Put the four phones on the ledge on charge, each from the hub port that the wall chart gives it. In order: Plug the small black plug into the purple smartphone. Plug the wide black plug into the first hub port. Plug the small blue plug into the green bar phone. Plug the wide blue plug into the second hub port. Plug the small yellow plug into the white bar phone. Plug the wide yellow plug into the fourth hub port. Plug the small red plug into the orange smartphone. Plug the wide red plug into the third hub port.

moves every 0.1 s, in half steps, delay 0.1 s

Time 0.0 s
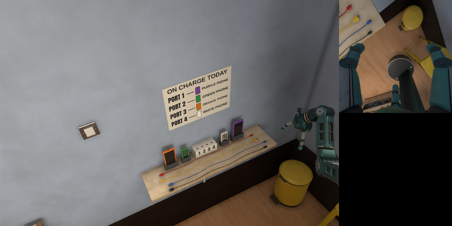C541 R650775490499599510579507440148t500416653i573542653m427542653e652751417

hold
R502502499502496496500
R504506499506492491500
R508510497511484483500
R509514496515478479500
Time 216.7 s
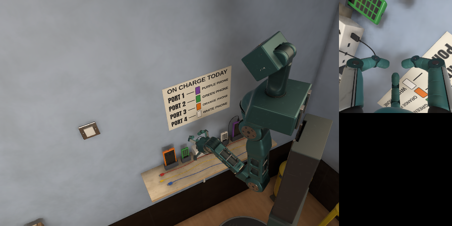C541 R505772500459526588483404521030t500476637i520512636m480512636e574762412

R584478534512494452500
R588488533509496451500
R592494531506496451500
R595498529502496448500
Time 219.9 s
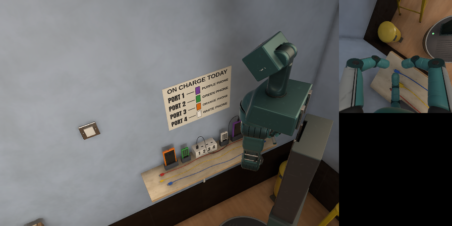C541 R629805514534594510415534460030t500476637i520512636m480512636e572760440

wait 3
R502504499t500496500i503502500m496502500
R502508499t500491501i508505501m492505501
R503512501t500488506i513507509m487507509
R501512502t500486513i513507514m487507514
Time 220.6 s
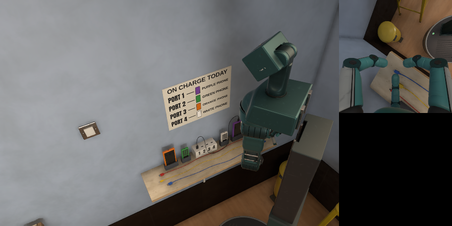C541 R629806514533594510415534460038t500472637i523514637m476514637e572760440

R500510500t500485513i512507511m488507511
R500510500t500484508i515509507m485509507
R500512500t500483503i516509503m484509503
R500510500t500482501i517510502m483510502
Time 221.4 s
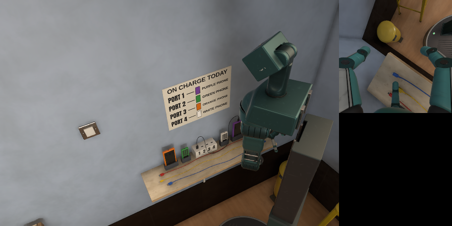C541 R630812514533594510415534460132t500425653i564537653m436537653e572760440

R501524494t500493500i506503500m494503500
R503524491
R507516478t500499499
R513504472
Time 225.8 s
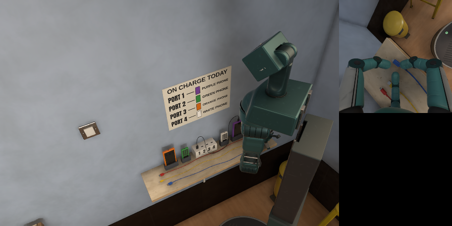C541 R622821520536591523424543451024t500479637i517510636m482510636e569761436

R507516503
hold
hold
R500500500
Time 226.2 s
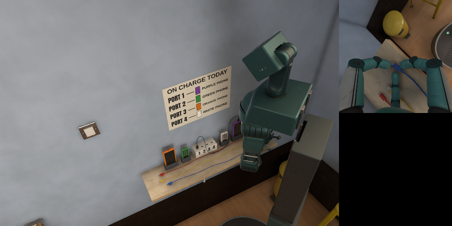C541 R623824521536590523424543451024t500479637i517510636m482510636e570761438

hold
Rt500503500i498499500m502499500
Rt500505500i496498500m504498500
R500502500t500505500i496498500m504498500
Rt500504500i496498500m504498500
Rt500504500i496498500m504498500
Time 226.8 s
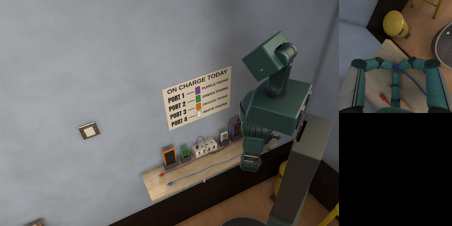C541 R623824521536590523424543451017t500484637i515508636m485509636e570761438

Rt500504500i496498500m504498500
Rt500504500i499500500m501500500
Rt500505500i500500499m500500499
Rt500505500m500500499
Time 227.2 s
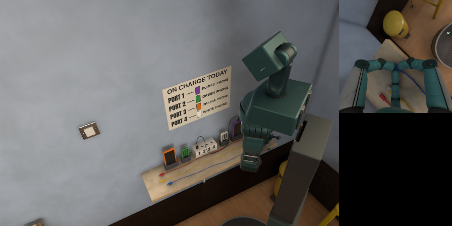C541 R623824521536590523424543451010t500489637i513507637m487507637e570761439

Rt500505500
Rt500502498i496497497m504498497
Rt500507493i488493491m512493491
Rt500511489i481489484m519489484
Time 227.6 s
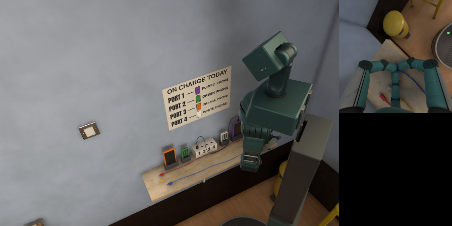C541 R623824521536590523424543451007t500494636i513507636m487508636e570761439

Rt500510491i479488482m520488482
Rt500505496
Rt500501501
hold
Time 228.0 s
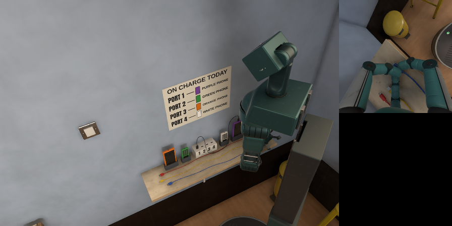C541 R623824521536590523424543451006t500505626i513507636m487508636e570761439

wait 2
Rt500513491i487492490m513492490
hold
Rt500513490
Rt500512489
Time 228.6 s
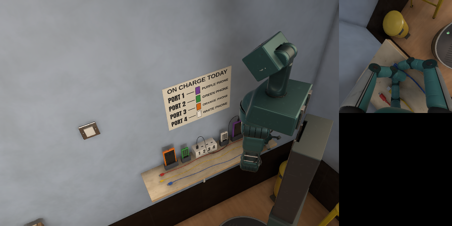C541 R623824521536590523424543451014t500516619i513507637m487508636e570761439

Rt500512488
Ri490494493m510494493
hold
hold
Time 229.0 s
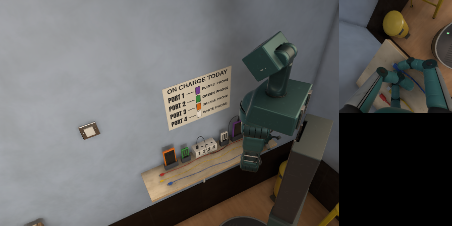C541 R623824521536590523424543451022t500529607i513507637m487508636e570761439

hold
R499486498
R497470495
R496446493
R493428490503502501500
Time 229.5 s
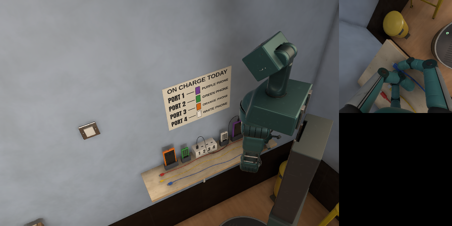C541 R623822521536591523424542451023t500530606i512507637m487508637e569761437

R481412489508506505500
R467406486515510509500
R452406486523516514500
R441410486531520518500
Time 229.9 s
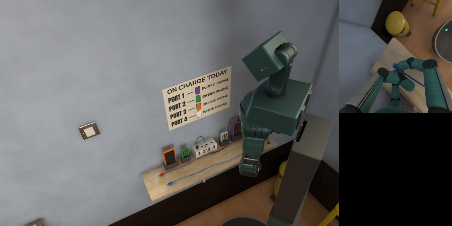C541 R619804518534590527421543456023t500530606i512507637m487508637e567762431

R435420488536520522500
R430430488536520526500
R430438488536520529500
R430444491535520532500
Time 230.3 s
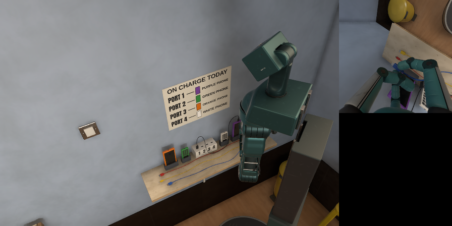C541 R607788516527587542412540475023t500530606i512507637m487508637e565763424

R426454493533518533500
R424460492533514536500
R421466492531512540500
R418470491527512542500
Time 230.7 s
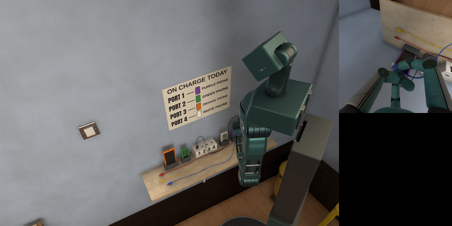C541 R589776514513577562402519497023t500530606i512507637m487508637e564763418

R414476492524512544500
R411482491522510545500
R408488491518508546500
R405492490514508548500
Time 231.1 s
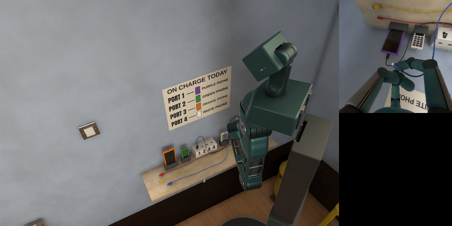C541 R573771513499567574401492506023t500530606i512507637m487508637e566763414

R401496488511508550500
R398498486508506549500
R396500484506506549500
R394502481502506551500
